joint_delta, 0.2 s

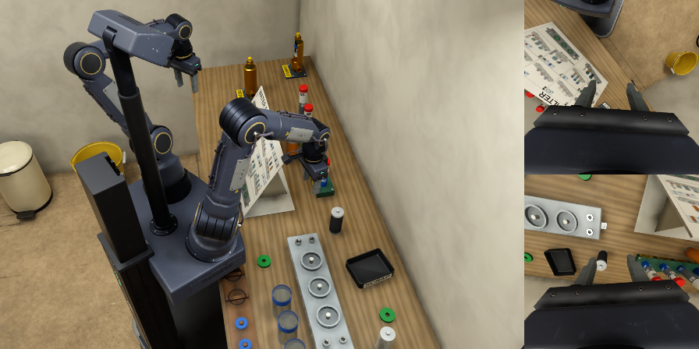R joints -44 23 -45 110 -4 53 16, 411 -198 241, 1 1 -100, 20 98 1, 56. L joints 19 -20 14 111 -15 87 16, 264 302 393, 0 0 -100, -35 94 0, 56. Torso joints 572. Base. Camera -315 -980 1416, 39 56 -73, 81 -58 -2

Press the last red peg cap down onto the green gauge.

R471432467550446510519500 B500500500
